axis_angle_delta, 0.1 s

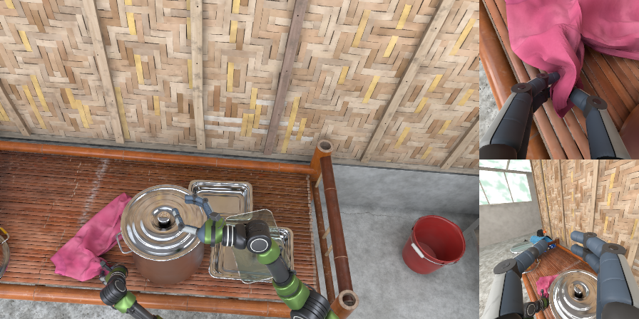R 450 495 694, 59 81 4, 81 -59 0, 35, tips 0 -27 146, 12 26 147, -12 26 146. L 487 842 25, 34 55 -76, 85 -53 0, 0, tips 0 6 146, 12 -7 148, -12 -7 147. Camera -176 384 1783, 60 -3 -80, 4 -100 7

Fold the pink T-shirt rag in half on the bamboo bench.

right position: 0.0 0.0 0.0; gripper: 3.5; thumb: 0.0 0.0 0.0; index: 0.0 0.1 0.0; middle: 0.0 0.0 0.0
left position: -0.9 -0.9 0.1; thumb: 0.0 -1.6 -0.8; index: 0.0 1.5 -0.7; middle: 0.0 1.3 -0.6
